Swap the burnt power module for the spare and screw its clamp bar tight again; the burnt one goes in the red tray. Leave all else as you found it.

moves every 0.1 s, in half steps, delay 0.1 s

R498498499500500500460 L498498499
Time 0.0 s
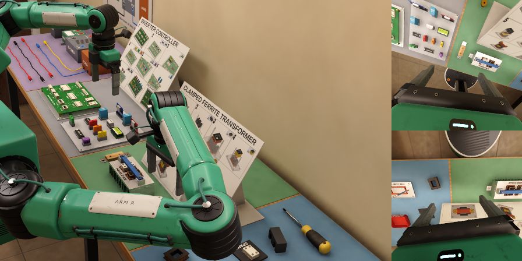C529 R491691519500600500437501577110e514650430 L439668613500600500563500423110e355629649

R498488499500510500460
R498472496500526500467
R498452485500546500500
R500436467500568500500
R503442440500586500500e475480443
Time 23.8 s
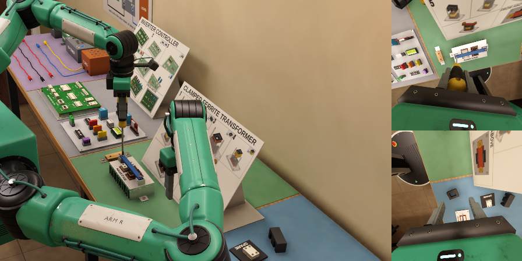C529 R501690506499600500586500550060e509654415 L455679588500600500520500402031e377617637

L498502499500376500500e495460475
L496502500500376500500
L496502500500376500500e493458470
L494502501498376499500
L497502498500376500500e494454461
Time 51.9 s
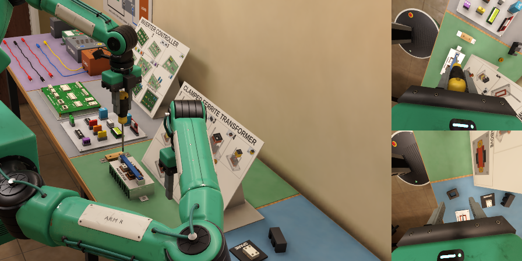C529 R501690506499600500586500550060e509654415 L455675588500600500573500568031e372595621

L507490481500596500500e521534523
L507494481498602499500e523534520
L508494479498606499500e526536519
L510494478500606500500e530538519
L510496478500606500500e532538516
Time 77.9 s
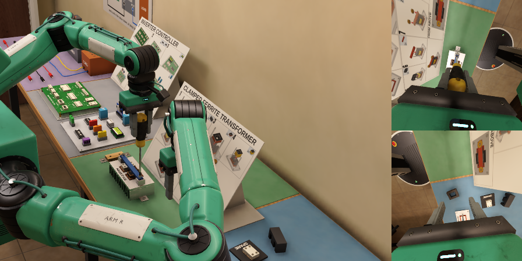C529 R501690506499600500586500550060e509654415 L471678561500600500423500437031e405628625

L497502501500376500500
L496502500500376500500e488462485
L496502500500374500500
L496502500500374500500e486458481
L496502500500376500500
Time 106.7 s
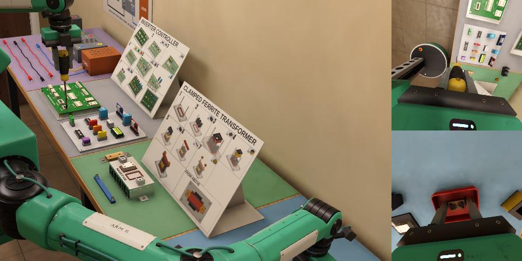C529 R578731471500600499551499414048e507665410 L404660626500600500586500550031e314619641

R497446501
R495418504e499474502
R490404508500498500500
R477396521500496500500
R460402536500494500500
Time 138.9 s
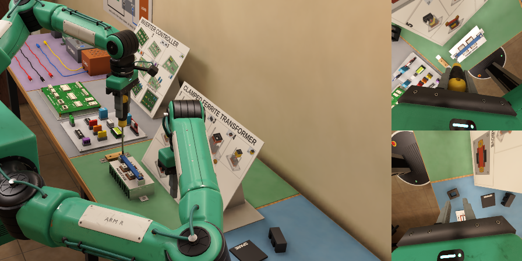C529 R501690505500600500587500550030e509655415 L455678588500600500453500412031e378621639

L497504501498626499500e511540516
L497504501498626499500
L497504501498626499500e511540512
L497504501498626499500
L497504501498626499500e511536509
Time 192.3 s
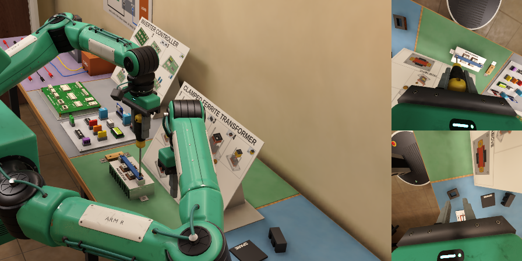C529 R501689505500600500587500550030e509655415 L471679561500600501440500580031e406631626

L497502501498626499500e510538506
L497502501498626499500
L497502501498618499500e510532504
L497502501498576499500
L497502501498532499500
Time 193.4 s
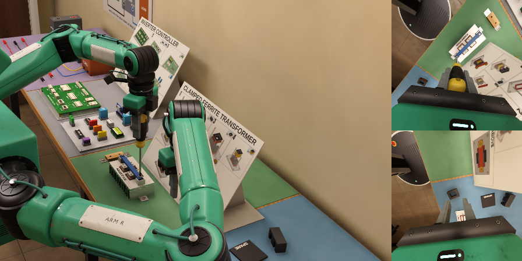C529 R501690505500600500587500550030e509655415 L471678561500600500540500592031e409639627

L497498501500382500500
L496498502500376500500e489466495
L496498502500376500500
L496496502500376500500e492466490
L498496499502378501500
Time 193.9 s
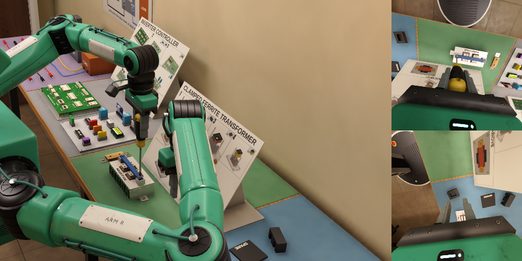C529 R501690505500600500587500550030e509655415 L471678561500600500441500581031e406632626

L498496499502378501500e491462487
L496498500500376500500
L496498502500376500500e486462489
L496498502500376500500
L496496500500376500500e489458481
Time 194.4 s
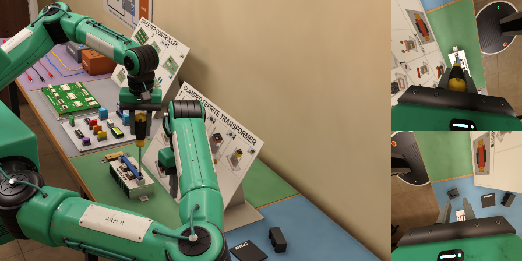C529 R501690505500600500587500550030e509655415 L471678561500600500401500484031e403623624

L496498500500378500500
L496498500500378500500e489458476
L496498500500376500500
L497496501500376500500e488454471
L497496501500378500500
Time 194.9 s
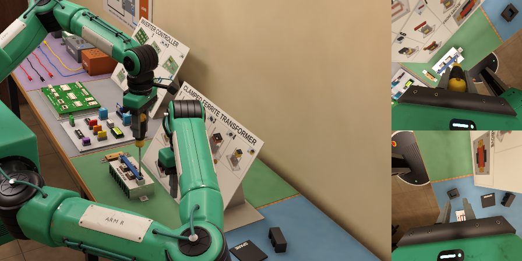C529 R501690505500600500587500550030e509655415 L471678560500600500470500405031e399612618

L497496501500376500500e488454464
L496498500500376500500
L496496500500376500500e488454456
L496498500500378500500
L496498502500386500500e489458450
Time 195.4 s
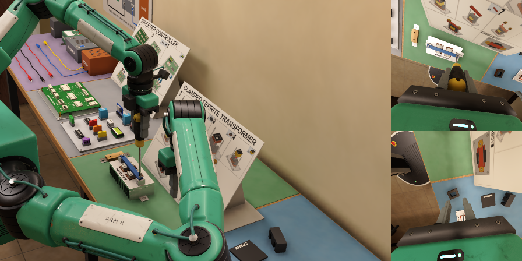C529 R501689505500600500587500550030e509655415 L471678560500600500572500430031e395600609

L497502501500426500500
L496504500501478498500
L499506502500544500500
L496502500500594500500e518542542
L499502502499618502500e519550548
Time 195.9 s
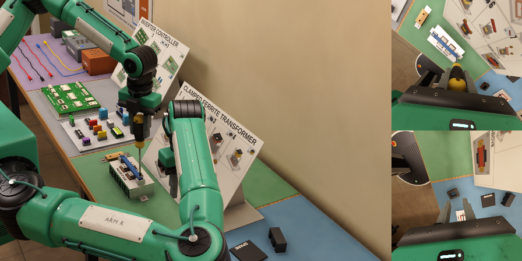C529 R501689505500600500587500550030e509655415 L471679560500600501585500448031e394595604

L497502498500624500500
L497502498500624500500e520554543
L499502502497624501500e519552541
L499502502497626501500
L499502502497626501500e519554533
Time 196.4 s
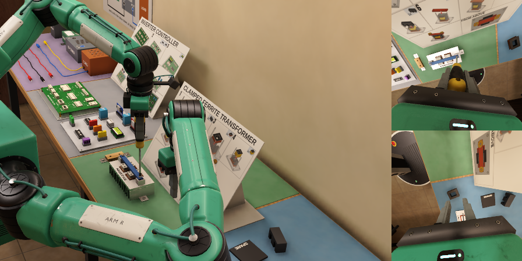C529 R501689505500600500587500550030e509655415 L471679560500600501494501400031e398607615

L497502501498626499500
L497502501498626499500e517550525
L497502501498626499500
L497502501498626499500e517548518
L497502501498626499500
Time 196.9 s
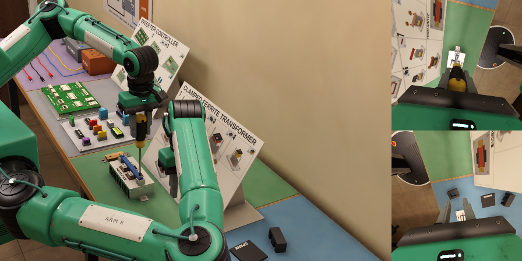C529 R501689505500600500587500550030e509655415 L471679561500600501414500449031e402619622

L498502496500628500500e516544512
L498502496500628500500
L497502501498620499500e514540511
L499502502497578501500
L496502500498534499500
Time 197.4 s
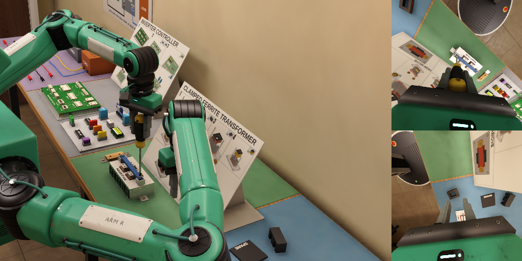C529 R501689505500600500587500550030e509655415 L471679561500600501418500557032e405628625

hold
hold
L501500498499504502500
L499496502497498501500
L496490500498498499500
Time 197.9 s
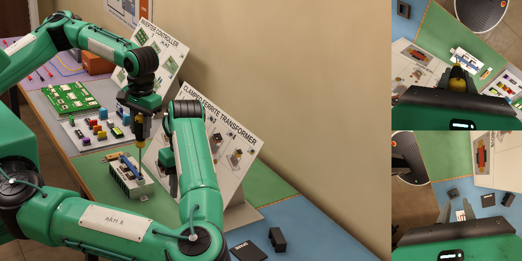C529 R501690505500600500587500550030e509655415 L471679561500600501419499559032e406629625

L493482500
L490476512500494500500
L480474532500488500500
L464480564500482500500e445492541
L446486591500476500500e423496558
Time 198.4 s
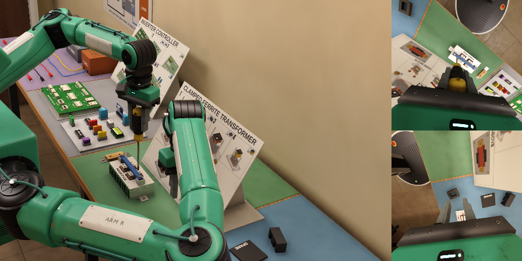C529 R501690505500600500587500550030e509655415 L469674565500600500416500554032e403628627

L439494603500474500500e412506563
L440502597500476500500e417512556
L454510572500482500500
L473514542502488501500
L489510517502494501500
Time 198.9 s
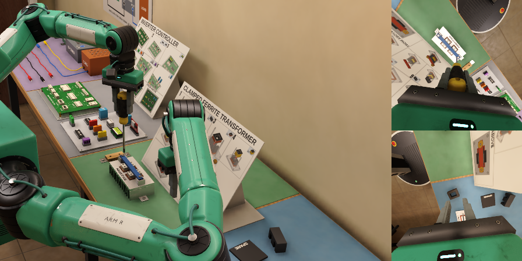C529 R501689506500600500587500550030e509655415 L456675587501600500407501537032e382629641

L495504504
hold
hold
L499504502
L499510502
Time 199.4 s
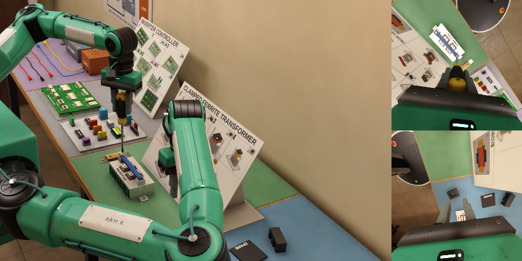C529 R501689505500600500587500550030e509655415 L455676588500600500406500535032e380630642

L499514502
L497512501
hold
hold
hold
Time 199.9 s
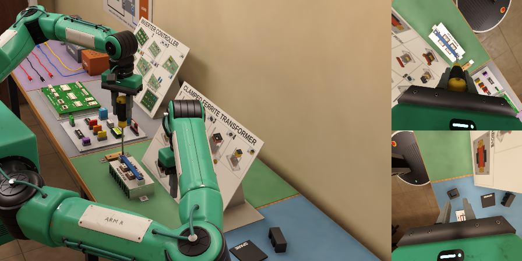C529 R501689505500600500587500550030e509655415 L455679589500600500406500535032e380632643

L501502503499530502500
L497500501500556500500e505514503
L499500502500546500500
L497500501
hold
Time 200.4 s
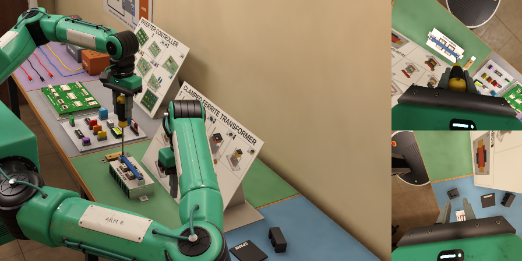C529 R501690505500600500587500550030e509655415 L455679589500600500417500556032e381633643

L496500500501506498500
hold
hold
L499500502500532500500
L499500502500554500500
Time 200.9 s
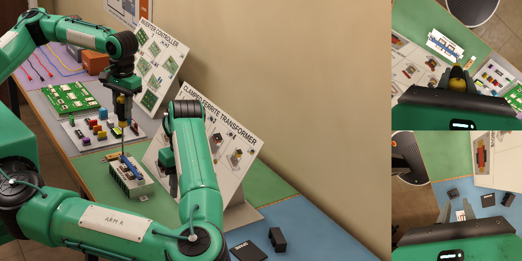C529 R501689505500600500587500550030e509655415 L455679589500600500419500559032e381633643

L499500502500546500500
hold
hold
hold
L497500501501532498500e499502502
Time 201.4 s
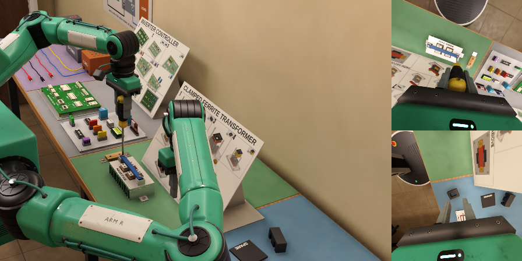C529 R501689505500600500587500550030e509655415 L456679589499600499434500576032e382636644

L497502501501554498500
L497502501501546498500
hold
hold
hold
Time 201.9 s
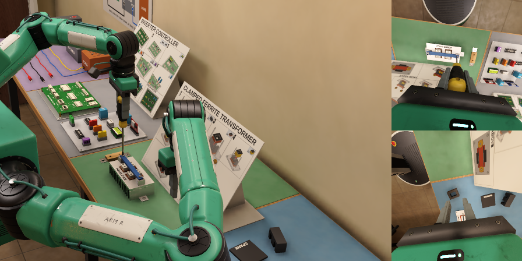C529 R501689505500600500587500550030e509655415 L455679589500600500455500589032e382637644

L497502501501532498500
L497502501501556498500
L497502501501546498500
Le503502499
hold
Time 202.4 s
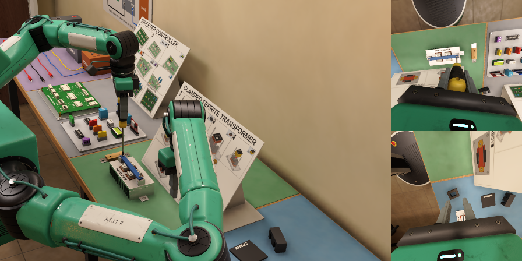C529 R501689505500600500587500550030e509655415 L455679589500600500477500597032e383639644

hold
L499502502500532500500
L499502502500556500500
L497502501501546498500
L497502501501522498500
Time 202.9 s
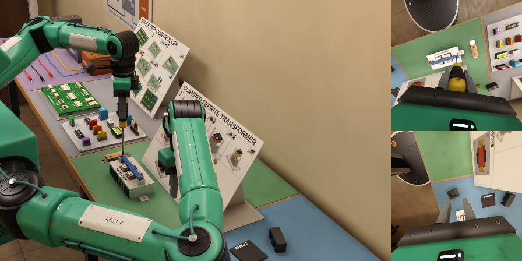C529 R501690505500600500587500550030e509655415 L456679589499600499498501600032e383640645

hold
hold
L497502501501534498500e502506501
L497502501501556498500
L497502501501546498500
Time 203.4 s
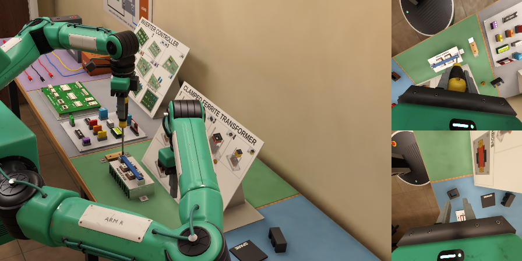C529 R501689505500600500587500550030e509655415 L455679589500600499513501599032e384641645

hold
L497502501501510498500
hold
R497494501502500501532
R497480501503498502500 L497500501501498498500
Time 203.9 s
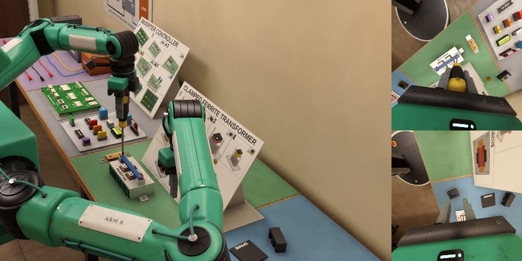C529 R501689505500600500587500550030e509655415 L455679589500600499525501597032e384642645

R496460502508498503500 L496496502501492498500
R495436504513498506500 L498490503500492500500
R492420505517496511500e493482493 L500480500502494501500
R492410505519494512500e493478496 L499470497503492502500e503476492
R490406508519494512500 L497464498501482506500
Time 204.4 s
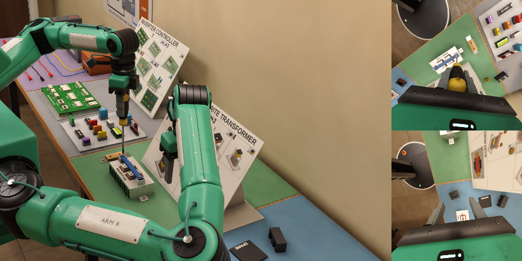C529 R500676506493599510585500552062e508653413 L456677589499600500521500598032e384641645

R485406516520496510500 L493462500499458513500
R476410527519496512500 L490466496498434522500e507452478
R465416539519496512500 L488466490494414527500e503438473
R458426551520494513500 L485462479492404528500e500448478
R448442562520494513500 L485464471486402526500e495472490
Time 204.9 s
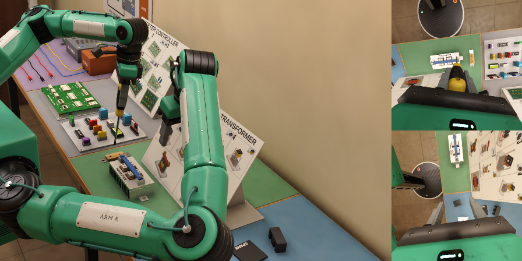C529 R495653513482595526583500556062e508647416 L454668587484598493469502595032e385630640

R442458572519496512500 L489468465481402526500e486486500
R437474576517496514500 L491472461476400523500e476506515
R436484578519496515500 L492476457472400518500e461512525
R436490578520496513500 L493482455469402511500e439512532
R436492578520494513500 L497484456468402506500e426504531
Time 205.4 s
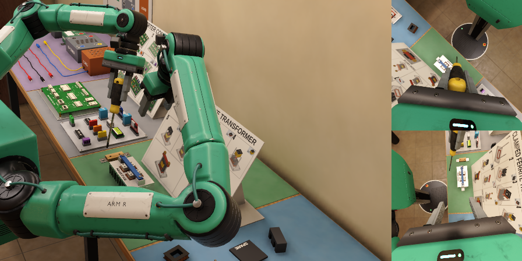C529 R481645532470586540581500559062e512642428 L452661577488590458406503535032e379627641

R434494577517494514500 L498486458467402500500e415500529
R438498574517496514500 L502488463469406497500e412494522
R447508564515498510500 L502490471474420493500e421486511
R459520550510498506500 L501494477479436492500e437480502
R471526534 L500494481488456492500e456482498
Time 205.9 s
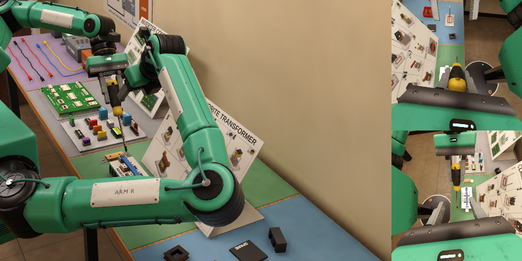C529 R466646550460576551578500562062e515641441 L453658568532575442410504456032e359625647

R482522521 L500494488493472496500e476486497
R492514509 L499496494497486498500e489492498
L499498497
hold
hold
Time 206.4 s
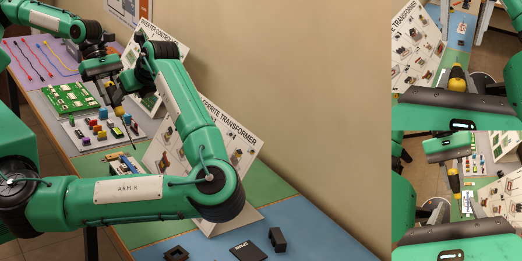C529 R462650554459575551578500563062e516642445 L453658566544571445420504440032e352621646

hold
hold
hold
L499500497
R499500497
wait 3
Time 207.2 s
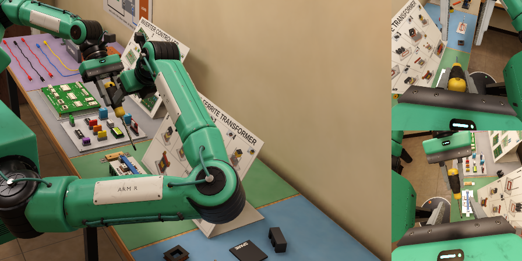C529 R463650554459575551578500563062e516642445 L454658566544571445420504440032e352621646

R490514508
R484532518
R479542525497500501500
R478544526
R476544527
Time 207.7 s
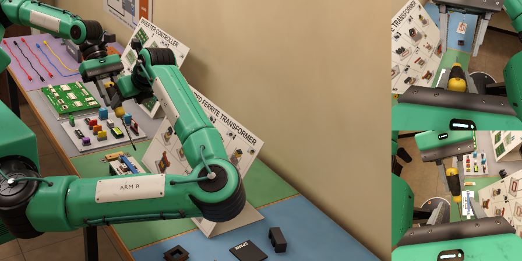C529 R460656558459576551578501563062e517643448 L454658566544571445420504440032e352621646

R476542527
R479534522e501500524
R485526516e500498519
R490512508e500500512
Re501504506
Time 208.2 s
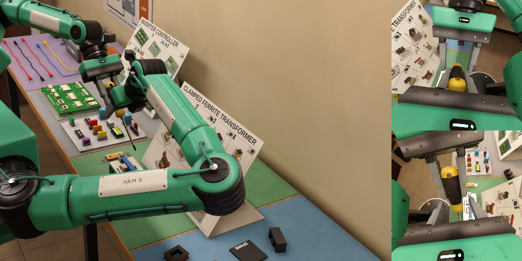C529 R455666564459576550578501563062e518644454 L454658566544571445420504440032e352622646

L498498499
hold
R498498499498500499460
R498498499498500499460
R498498499500500500460
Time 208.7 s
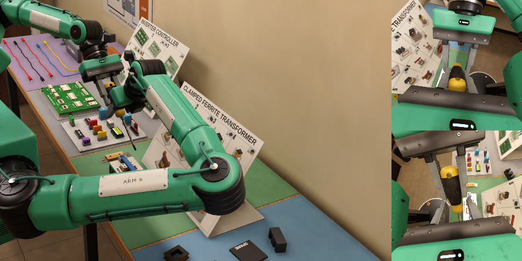C529 R455666564459576550578501563039e518644455 L454658566544571445420504440032e352621646

R498500499500500500472
hold
hold
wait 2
L497498498500500500528
hold
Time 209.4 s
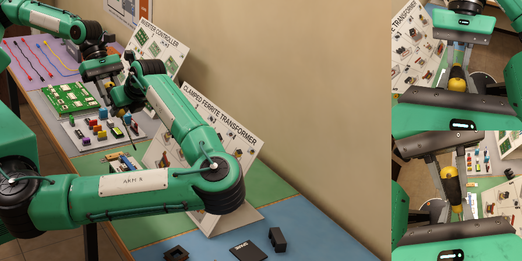C529 R455666564459576550578501563026e518644455 L454658566544571446420504440032e352621646

hold
hold
L493488507
L482470521
L467450536
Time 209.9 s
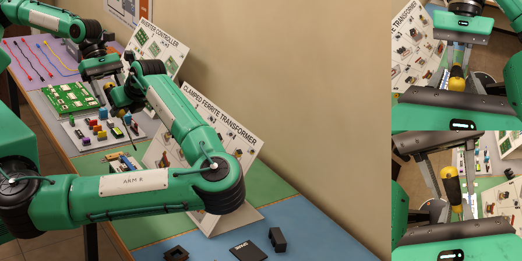C529 R455666564459576550578501563026e518644455 L453657567544571445420504440060e351622646

R497496498 L460440543e448508507
L462440545e453504503
L469448537e463504502
R504484498500508500500 L479464525e477504502
R515458495497522498500 L489484510
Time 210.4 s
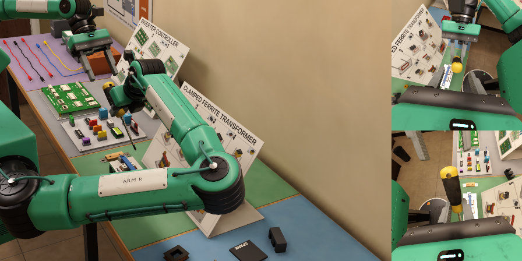C529 R455666564459576550578501562026e518644455 L444643577544571445420504440060e340623648

R541438488493536496500 L496496500
R576434477492550495500
R608446469489560495500
R625466464489562495500
R632484461488562497500e484482451
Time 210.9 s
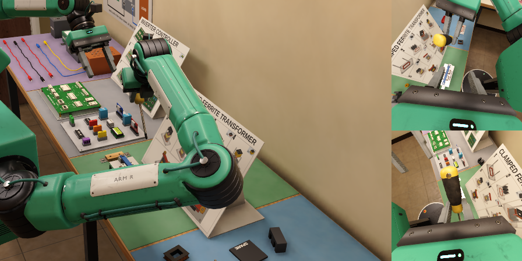C529 R473652559483581556596501527026e514635447 L443642578544571445420504440060e338623648

R633496459487562499500e486488455
R631498458486564500500e489490469
R631500458486564500500e492494479
R631502458486564503500e494494487
R630502457488562504500e496494495
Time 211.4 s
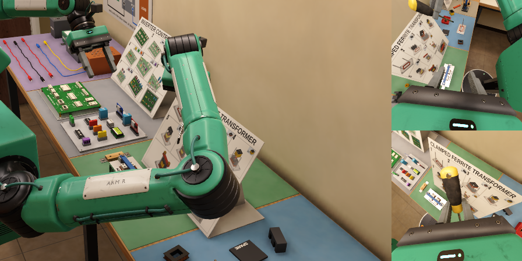C529 R507651549513587547596501471026e511632436 L444642578544571445420504440060e338623648

R631502455487562506500e498492503
R629500454488562507500
R626500455488564507500
R625500457490564508500
R624502458491562511500 L497498501
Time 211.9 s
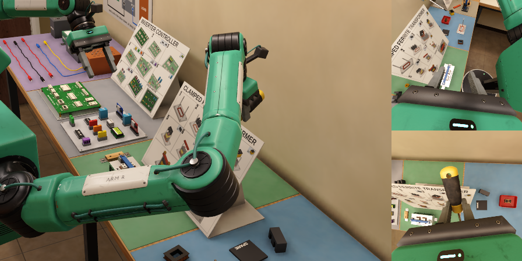C529 R541652538527593526566502424026e510630436 L444642578544571446420504440060e338623648

R624502458492562512500e505488544
R622504457492562512500e506488554
R620506458495562511500e508494562
R616524460497562512500e511504569
R608548465497562512500
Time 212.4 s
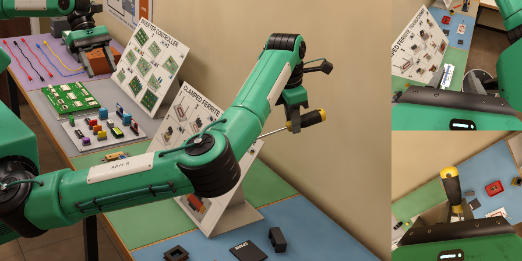C529 R573653528525597506515502401026e512628447 L444642578544571446420504440060e338623648

R590576470500562512500
R564602477501562513500
R539618484501562513500
R516626494504562512500
R502628501505562510500
